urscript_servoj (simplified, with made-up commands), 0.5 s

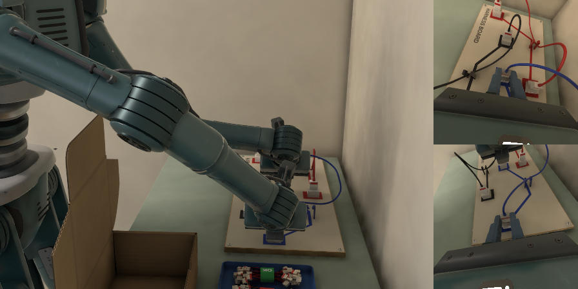R joints 70 12 -122 54 1 34 -114, 507 49 836, 1 83 -56, 100 -1 0, 19. L joints 34 -13 9 51 115 87 95, 529 306 836, 0 75 -66, 100 0 -1, 19. Torso joints 487. Base. Camera 486 -974 1335, -9 95 -31, 100 9 0
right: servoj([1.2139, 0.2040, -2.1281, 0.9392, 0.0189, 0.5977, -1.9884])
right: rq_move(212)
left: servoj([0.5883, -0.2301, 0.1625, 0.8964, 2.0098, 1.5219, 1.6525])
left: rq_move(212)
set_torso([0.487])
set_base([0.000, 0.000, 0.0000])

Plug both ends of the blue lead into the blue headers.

right: servoj([1.1846, 0.1822, -2.1246, 0.8844, 0.0139, 0.6181, -1.9943])
right: rq_move(255)
left: servoj([0.5935, -0.2230, 0.1708, 0.8681, 2.0229, 1.5026, 1.6628])
left: rq_move(255)
set_torso([0.486])
